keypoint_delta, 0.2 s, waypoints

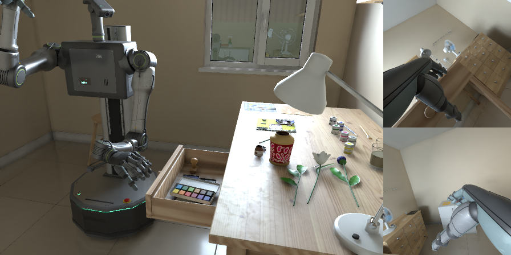R -575 -49 996, 64 53 -56, -40 -40 -82, 114, tips 18 -13 147, 25 124 148, 5 125 149, -15 125 145, -33 123 122. L -198 584 984, 68 64 -35, -40 73 56, 114, tips 18 10 148, 25 -121 149, 4 -121 149, -15 -122 145, -33 -120 124. Camera 1266, 0 34 94, 100 -1 0

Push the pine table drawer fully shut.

R500500500500500499500500499 L487544492494504475518480517t500500500i500500500m500500500r500500500l500500500
